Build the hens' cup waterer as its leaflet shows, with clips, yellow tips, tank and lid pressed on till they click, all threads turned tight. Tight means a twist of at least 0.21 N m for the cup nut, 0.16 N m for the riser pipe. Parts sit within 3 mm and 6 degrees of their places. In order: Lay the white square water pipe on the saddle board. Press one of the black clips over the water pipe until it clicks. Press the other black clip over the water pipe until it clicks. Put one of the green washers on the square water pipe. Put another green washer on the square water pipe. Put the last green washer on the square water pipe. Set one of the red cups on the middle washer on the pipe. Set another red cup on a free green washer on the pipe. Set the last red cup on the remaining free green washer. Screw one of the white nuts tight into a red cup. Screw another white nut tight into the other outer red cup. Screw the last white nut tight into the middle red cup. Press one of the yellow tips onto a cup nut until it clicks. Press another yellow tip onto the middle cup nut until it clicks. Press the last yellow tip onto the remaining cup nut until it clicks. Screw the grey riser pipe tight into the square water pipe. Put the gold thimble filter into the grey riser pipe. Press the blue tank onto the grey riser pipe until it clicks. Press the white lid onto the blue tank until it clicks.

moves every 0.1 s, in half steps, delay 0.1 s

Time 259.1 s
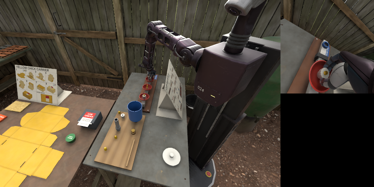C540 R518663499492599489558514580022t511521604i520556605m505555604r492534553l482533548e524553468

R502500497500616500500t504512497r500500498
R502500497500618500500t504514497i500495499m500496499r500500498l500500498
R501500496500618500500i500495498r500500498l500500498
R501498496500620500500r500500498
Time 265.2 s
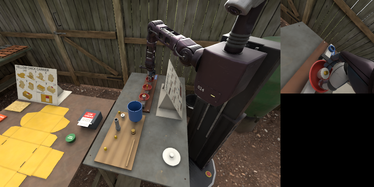C540 R518663499497599486526514596034t512515604i520563605m506562605r492534555l482533550e524552468

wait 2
Rt501505500i500495500m500495500
hold
R501498498500504500500t500505500i500495500m500495500
R501498498500512500500t500504500i500494500m500495500
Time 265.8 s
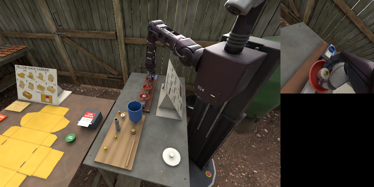C540 R518663499497599486526514596028t513519605i520559605m506559605r492534555l482533550e525552468

R501498498502530501500t500502500i500499500m500499500
R501500498502550501500t501507498i499498499m500498498r500500499l500500499
R501500498500578500500t502513497i499496499m499495498r500500497l501500498e502514504
R502500497500602500500t502514496i499494498m499494497
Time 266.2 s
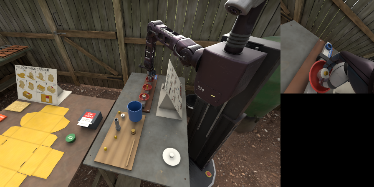C540 R518663499493599488545514588024t512520605i520556605m506556605r492534555l482533550e524553468

R502500494500616500500l501500498
R502500494500622500500t502515496i499493498m500492498r500500498l501500498
R502498494498622499500m500493498r500500498
R502498494500622500500r500500498l500500498
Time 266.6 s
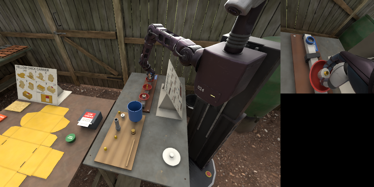C540 R518663499487599496594514531021t512522604i520555605m505555604r492534552l483533547e524558469

R499500494500624500500
R499500494500622500500r499500498l500500498
R498498496499622502500
R498498496502622501500r500500498l500501498
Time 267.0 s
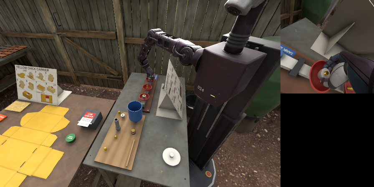C540 R518664499489599507585514449021t511522604i520555605m505555605r492534550l483533545e524565470

R498500496502622501500
R500498497500622500500
R498498499500622500500t504515496r500501499l500501499
R498498499500624500500
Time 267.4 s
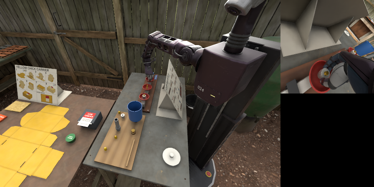C540 R518664498498599514516514402021t511522604i520555605m505555605r492534548l482534544e525570470

R498498499502624501500
R500498500502622501500
R500498500500622500500i499493498r499501499e509470505
R502498501500624500500
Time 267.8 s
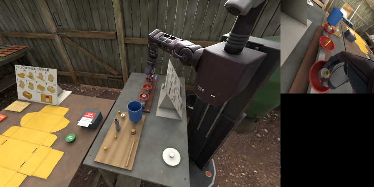C540 R518664499509599511436514425021t512522604i520555605m505555605r492535548l482535543e526566471

R502498501500624500500
R503498500501620498500
R501498498500622500500
R503498500500620500500t501514496i498492498r500501500
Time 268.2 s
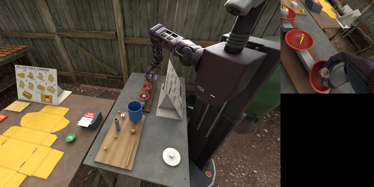C540 R518664499514599500401514501021t513522604i520556605m505555605r491535547l482535543e528558471

R504498498500608500500
R502498497501592498500
R502500497501558498500
hold
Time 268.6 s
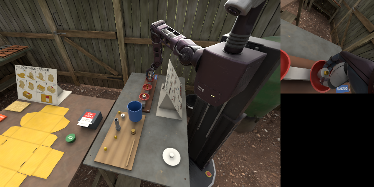C540 R518664499509599490430513570021t512522604i520556605m505555605r491536547l482535543e528553471

R502498497500504500500
hold
hold
hold
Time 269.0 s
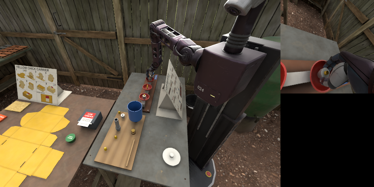C540 R518664499508599489438514577021t512522604i520556605m505556605r491536547l482535543e528553470

R500500497500496500500t501507499i499495499m500496499
R500500497500492500500t500501500i500499500m500499500
R500498497500472500500t500498500i500502500m500502500
R500498497500448500500t500496500i500504500m500504500
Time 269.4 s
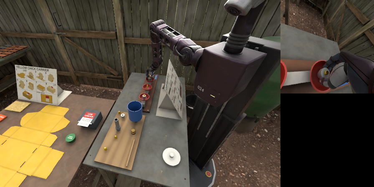C540 R518664499509599490435513575023t512521604i520557605m505556605r491536547l482535543e528553470

R497500498500418500500t500495500i500505500m500506500r500500501l500500501
R497500498500396500500t500495500i500504500m500505500r500498503l500499503
R498500496501384498500t500497500r500498506l500498505
R500498493500382500500r500499504
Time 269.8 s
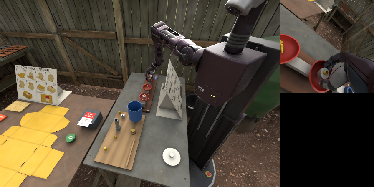C540 R518664499513599497404513524033t512516604i520562605m505562605r491535549l482534545e529556472

R502500491498382499500t501500500l500500503
R503500492500380497500r500500502l500500502
R502500494501380498500
R502498494500380500500l501500501
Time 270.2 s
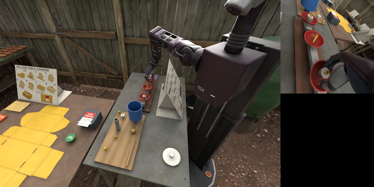C540 R518664499512599509418514444034t513516604i520563605m505563605r491534553l481533549e527563471

R502498494498382499500r500500502l501500501
R504500495498382499500
R502500497500382500500
R502500497500382500500
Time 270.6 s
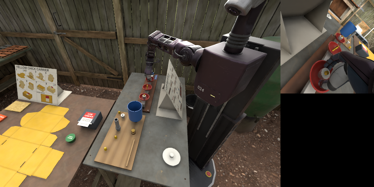C540 R518664499501599514489514402034t513516604i520563605m505563605r491534555l482533550e525569471

R502498497501384498500
R504498498501382498500
R503498500501382498500
R503498500500382500500
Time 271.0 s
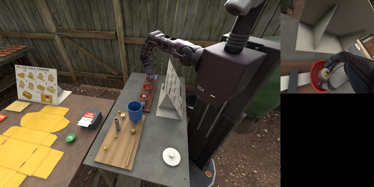C540 R518664499491599510566514426034t513516604i520563605m505563605r491534555l482533550e524568470

R503498500500382500500
R503498500501382498500e506470502
R500498500503380500500
R499498502502382501500
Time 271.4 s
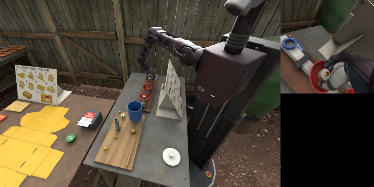C540 R518664499486599500599514500034t513516604i520563605m505563605r491534555l482533550e525562470

R500498500500382500500
R498498499500384500500
R498498499500394500500
R500498497500412500500
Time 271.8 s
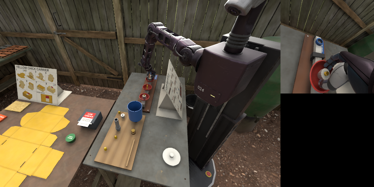C540 R518664499491599489566514574034t513516604i520563605m505563605r491534555l482533550e525555469

R501500496500446500500
hold
hold
hold
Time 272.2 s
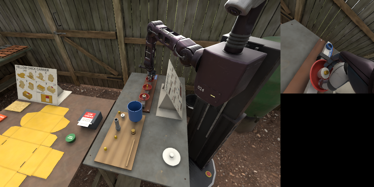C540 R518664499494599487539514591034t513516604i520563605m505563605r491534555l482533550e524553468

Rt500505500i500495500m501495500
R500498500
R500498500501506498500i500495500m500495500
R501498498501512498500t500504500i500494500m500495500
R501500498502530501500t500501500i500499500m500499500
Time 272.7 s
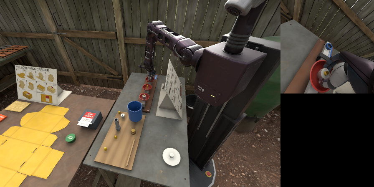C540 R518664499495599487542514590025t513519604i520558605m505557605r491534555l482533550e524553468

R501500498502550501500t501506499i499498499m500498499r500500499l500500499e504512505
R502500497500580500500t501511497i499497498m500497498r500500497l500500498
R504500495500604500500t502513497i499495499m500495498l501500498
R502500494500616500500t502513497i500495499l501500498
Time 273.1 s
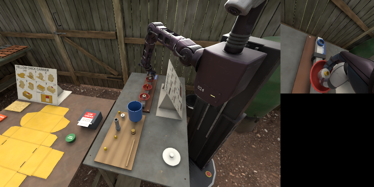C540 R518664499489599492575514564022t512521604i520555605m506556605r492534554l482533549e524555469

R502498494500618500500r500500498l501500498
R500498493499618502500t502514496i499494498m499493498r500500498
R500500493499620502500i499493498r500500498l500500498
R499500494500618500500t502514496r500500498l500500498
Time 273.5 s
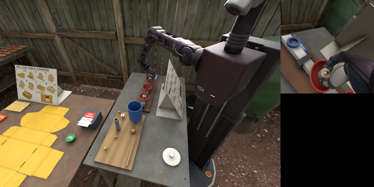C540 R518664499486599502598514487020t512522604i520555605m505556605r492534551l483533546e524561470

R499498494500618500500
R498500493500620500500m500493498r500500498l500501498
R496500495502618501500
R497498498502618501500
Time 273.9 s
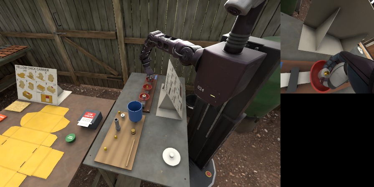C540 R518664499493599512555514418020t512522604i520554605m505555605r492534549l482533544e524568470

R497498498500616503500r500501499l500501499
R497500498502616501500
R498500499502618501500
R498498499502620501500
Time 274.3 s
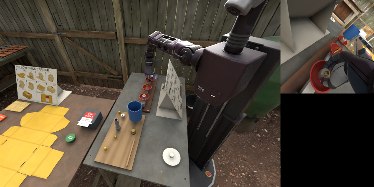C540 R518664499504599514476514404020t512522604i520554605m505555605r492535548l482535543e525570471

R497498500502618501500r500501499e508472503
R499498502500616500500
R500498500500618500500
R502498501502618501500
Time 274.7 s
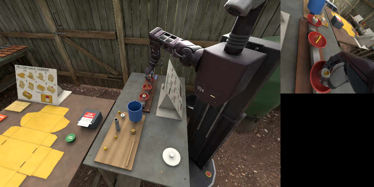C540 R518664499512599506412514454020t513522604i520555605m505556605r492536547l482535543e526564471

R502498501502618501500
R502498501500618500500e515466504
R502498501500616500500
R503498500501606498500
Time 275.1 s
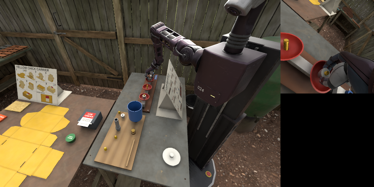C540 R518664499513599495407514535020t513522604i520555605m505556605r492536547l482535543e529557472

R503498500501590498500
R504500498500554500500
R502498497500520500500
hold
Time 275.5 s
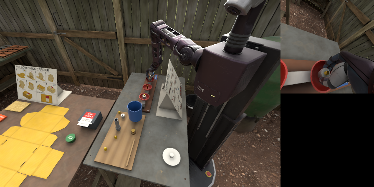C540 R518664499509599489437514576020t513522604i520555605m505556605r492536547l482535543e528553471

hold
Rt500510498i499495499m500494498
R501500498500492500500t500504499i500498499m500498499
R501500498500472500500t500499500i500501500m500501500
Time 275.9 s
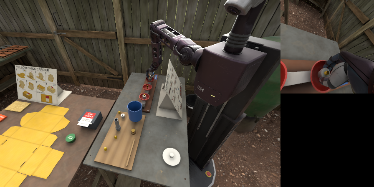C540 R518664499509599489437514577021t513522604i520555605m505556605r492536547l482535543e528553471

R500498497500448500500t500497500i500503500m500503500
R497498498500420500500t499495500i500505500m500505500
R497500498500396500500t499494500i499505500m500506500r500500503l500500502
R498500496500382500500t499496500m500504500r500499503l500499503
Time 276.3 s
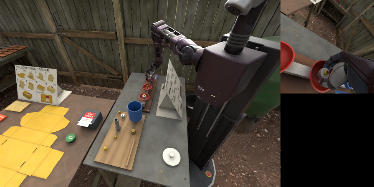C540 R518664499513599494411514544029t514518604i521559605m505560605r492536547l482535543e529554472

R500500493500382500500t499499500r500498506l500498505
R502500491500382500500l500499503
R500500493498382499500r500500503l500500503
R502500494498382499500r500500502
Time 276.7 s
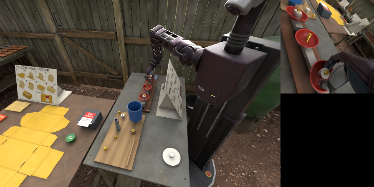C540 R518664499512599506409514462034t513516604i520562605m505563605r492534553l482533548e528561472

R502500494498384499500r500500502l501500502
R504498495501384498500
R504498495501382498500
R504498495500382500500
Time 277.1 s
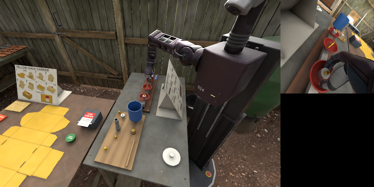C540 R518664499505599514467514407034t513516604i520562605m505563605r492534555l482533550e526568471

R502500497500382500500
R502500497501382498500
R502498497501384498500
R504498498501382498500
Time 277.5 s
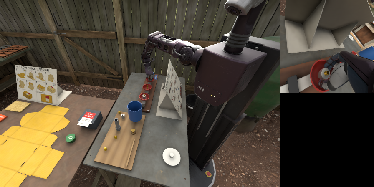C540 R518664499493599513548514413033t513516604i520562605m505563605r492534555l482533550e525569470

R503498500501382498500
R502498501501384498500
R500498500500384500500
R500498500500392500500e507470500
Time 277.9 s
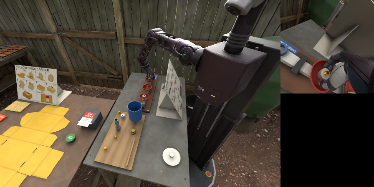C540 R518664499486599503596514478033t513516604i520562605m505563605r492534555l482533550e524564470

R501498498500410500500
R500500497500448500500
R501498498501480498500
hold
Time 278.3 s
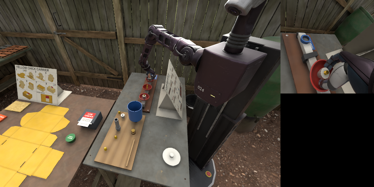C540 R518664499486599496595514529033t513516604i520562605m505563605r492534555l482533550e525559470

R501498498
hold
Rt500512500i500489500m500488500
hold
R501500498500504500500t500503500i500499500m500499500
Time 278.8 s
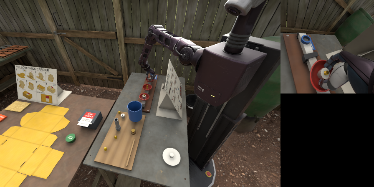C540 R518664499487599496595514529029t512518604i520560605m505561605r492534555l482533550e525558470

R500500497500506500500t501512496i499497498m500498497r500500499l500500499
R500500497500520500500t503525490i498491496m499492495r500500497l500500498
R500500497500538500500t504530487i498486495m499487494
R502498497502564501500l500500498
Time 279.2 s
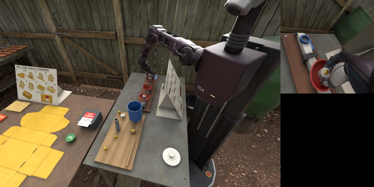C540 R518664499487599497596514523020t512524604i520557605m505556604r492534554l482533549e525559470

R502498497502586501500t505528488i498484495m500486495r500500498l500500498
R502498497500600500500r500500498
R501498496500606500500r500500498l501501498
R501500496500606500500t506529487r500500498
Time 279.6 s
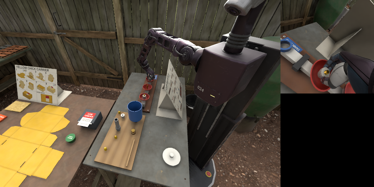C540 R518664499487599505594514469019t511524604i519556605m505555604r492534551l482533546e525564470

R501500496502606501500
R501500496502606501500r500500498l500500498
R500500497500606500500
R500500497500606500500
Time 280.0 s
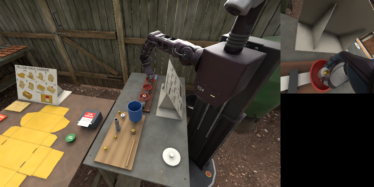C540 R518664499493599513548514413019t511524604i519555605m505555604r492534549l483534545e525569470

R500500497502606501500r499501499l500501499
R500500497502606501500
R500498497500606500500
R501498498501600498500
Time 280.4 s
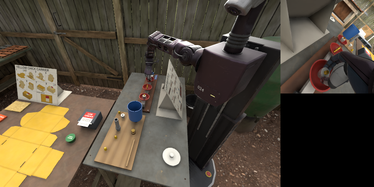C540 R518664499503599513477514404019t511524604i519556605m505555604r492534548l482535543e525570471

R501498498501588498500r500501499
R501498498503572500500
R501498498503556500500e510484507
R501500498501536498500
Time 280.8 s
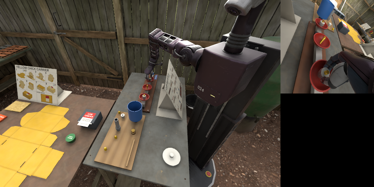C540 R518664499510599509425514436019t511524604i519556605m505555605r491535547l482535543e526566471

R501498498500516500500
hold
hold
Rt508529487m499486494r500501500
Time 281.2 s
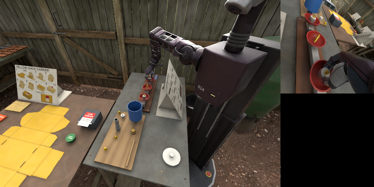C540 R518664499511599507415513449019t510524604i520556605m505556605r492535547l482535543e527564472

hold
hold
hold
R501498496
hold
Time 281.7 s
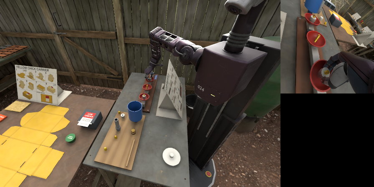C540 R518664499511599507415514448018t510525604i520556605m504555605r492536547l482535543e527564472

Rt509529487
hold
hold
R500498497501524498500
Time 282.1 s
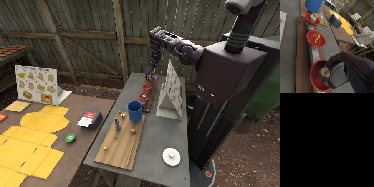C540 R518664499511599507415514448018t511524604i520556605m504555605r492536547l482535543e527564472

R500498497501548498500
R500498497500560500500
R501498498500560500500
R501498498500560500500
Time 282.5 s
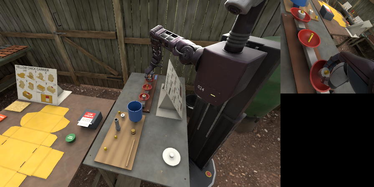C540 R518664499513599504405514472018t510524604i520556605m504555605r492536547l482535543e528561472

R501498498501558498500
R501498498501538498500t512529487
hold
hold
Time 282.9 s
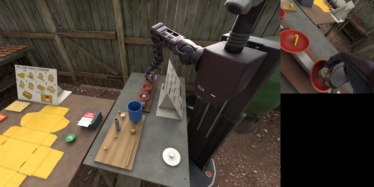C540 R518664499514599499401514508018t507525603i520555605m504556605r492536547l482535543e529558472

hold
Rt508516495i499492498m500492497
Rt499500500i500499500m500499500
Rt500498500i500502500m500502500
Rt500496500i499504500m500504500
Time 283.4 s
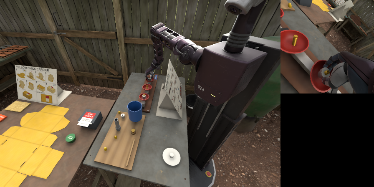C540 R518664499514599499401514508019t507524604i521556605m504556605r492536547l482535543e529558472

Rt503490500i500510500m500509500r500500501l500499501
Rt505490500i499511500m501509500r500500503l501498502
Rt504494500i500505500m501504500r500499504l500499504
R498500496i499500500m501501500r500498505l500499503
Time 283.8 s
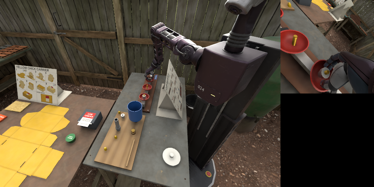C540 R518664499514599499401514509036t509515604i520565605m504564605r492536548l482534544e529557472

Rt502500500i500498500r500498504
R498488496r500500502l500500501
R501466496t501500501m501501501r500500502l500500501
R494446485500492500500l500500501
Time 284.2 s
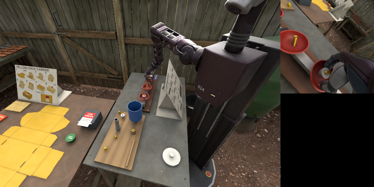C540 R518663499514599499401514509039t512514604i520565605m505564605r492534553l482533547e529557472

R482434461500478500500l500500501
R467444434502466501500r500500501l500500501
R453470413502456501500m499499499l500500501
R447496401502450501500l501500502
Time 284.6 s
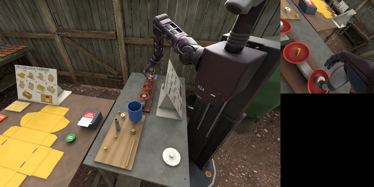C540 R515652492514599502401514496039t512514605i520565605m506565606r492534555l482533548e533544470

R446510400503448502500
R447514399505450504500
R447514396506452502500
R446516393506452502500
